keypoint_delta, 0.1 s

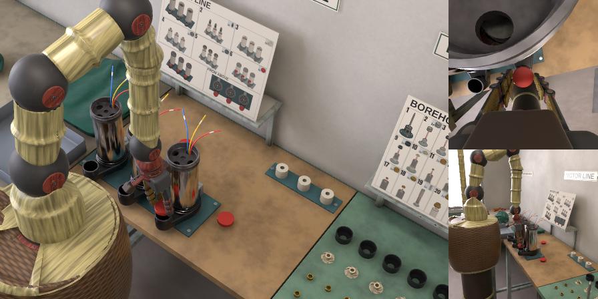R -125 1475 1144, 12 99 10, 67 0 -75, 50. Base. Camera 1594, 3 73 68, 100 -4 0

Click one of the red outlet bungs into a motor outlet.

R499516499507501493494501508
